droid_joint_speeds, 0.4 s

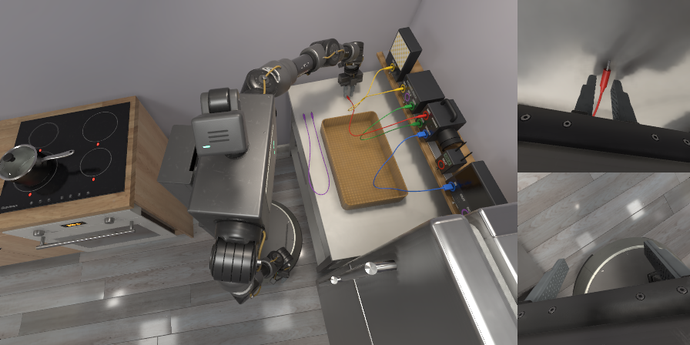R joints -8 11 -49 58 7 -73 -44, 120 -251 501, -27 -40 -88, -96 11 24, 110. L joints 67 54 -130 28 -33 55 -158, 460 680 811, 9 -28 -96, 95 31 -1, 23. Torso joints 816. Base. Camera 198 -327 1968, -13 41 -90, 99 11 -9

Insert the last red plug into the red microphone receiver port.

[0.00, 0.00, 0.00, 0.00, 0.00, 0.00, 0.00, 0.00, -0.19, -0.12, -0.03, -0.27, 0.21, 0.18, 0.14, 1.00, 0.000, 0.000, 0.000, 0.000]
